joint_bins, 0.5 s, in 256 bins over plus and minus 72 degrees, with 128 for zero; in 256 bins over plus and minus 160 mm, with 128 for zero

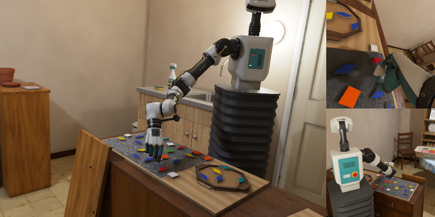R joints 7 44 70 57 -47 -21, 442 -547 39, 0 0 -100, 100 4 0, 18, tips 17 23 107, 17 68 108, 7 44 67, -10 40 60, -21 39 54. Torso joints 447. Base. Camera 1486 -641 496, -97 10 -21, 8 99 7

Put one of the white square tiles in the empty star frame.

123 108 155 85 117 166 7 128 128 128 128 128 128 128 129 126 128 129 126 128 129 127 128 128 128 128
